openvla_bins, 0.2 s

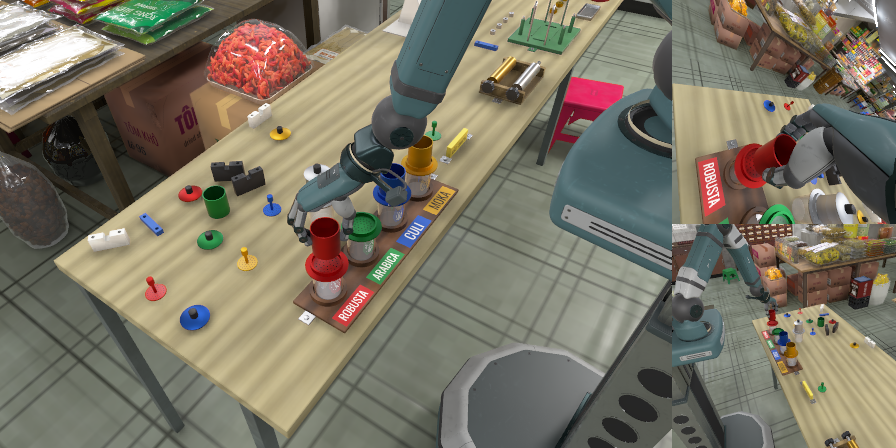R -20 18 850, 3 70 72, -100 3 1, 43, tips 15 15 125, 24 73 125, 6 73 125. Base. Camera 775, -5 -70 -71

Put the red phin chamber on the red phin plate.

128 134 132 128 128 128 74 128 128 128 128 128 128 128 128 128 128 128 128
